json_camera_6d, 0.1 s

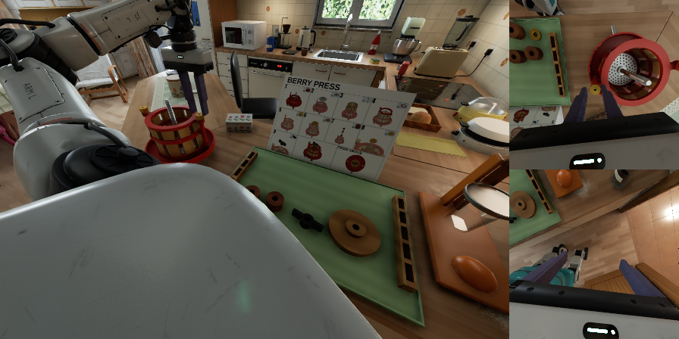R 369 215 -44, 0 72 70, 53 59 -61, 128. L -180 -194 570, 0 72 69, -94 -24 25, 34. Base. Head 58 44. Camera 470, 0 -72 -70
{"right": {"position": [0.369, 0.215, -0.044], "rotation": [0.848, -0.370, 0.381, 0.531, 0.589, -0.610], "gripper": 0.128}, "left": {"position": [-0.180, -0.194, 0.570], "rotation": [-0.351, 0.648, -0.676, -0.936, -0.242, 0.255], "gripper": 0.034}, "base": [0.000, 0.000, 0.000], "head": [1.010, 0.768]}

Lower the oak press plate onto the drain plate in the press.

{"right": {"position": [0.369, 0.215, -0.045], "rotation": [0.847, -0.370, 0.381, 0.531, 0.589, -0.609], "gripper": 0.128}, "left": {"position": [-0.164, -0.187, 0.551], "rotation": [-0.284, 0.654, -0.701, -0.959, -0.195, 0.206], "gripper": 0.034}, "base": [0.000, 0.000, 0.000], "head": [1.008, 0.768]}
